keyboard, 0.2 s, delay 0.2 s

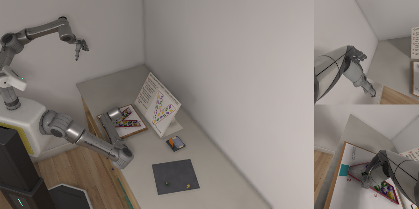R -282 1498 1417, -1 100 0, -7 0 100, 1, tips 18 38 123, 19 63 123, 7 47 74, -10 44 66. L -490 1054 1631, 0 100 0, -29 0 -96, 104, tips 9 10 133, 25 -112 135, 6 -113 135, -11 -113 131. Base. Camera 1547, 1 68 73, 100 -1 0

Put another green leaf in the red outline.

R> f4 w1 x1
